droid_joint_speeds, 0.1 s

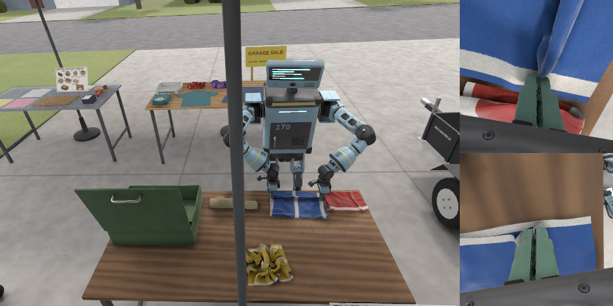R joints 97 25 -127 100 -99 54 -12, 394 -135 27, -2 0 -100, -100 0 2, 2. L joints 96 29 -125 97 -98 55 -20, 416 167 27, -1 1 -100, -100 2 1, 3. Torso joints 511. Base. Camera 1727 -293 1265, -83 -6 -56, -4 100 -5

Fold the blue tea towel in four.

[-0.02, 0.00, 0.03, -0.01, 0.00, 0.02, -0.01, 1.00, 0.00, 0.00, 0.00, -0.01, 0.01, 0.00, -0.02, 0.98, 0.000, 0.000, 0.000, 0.00]
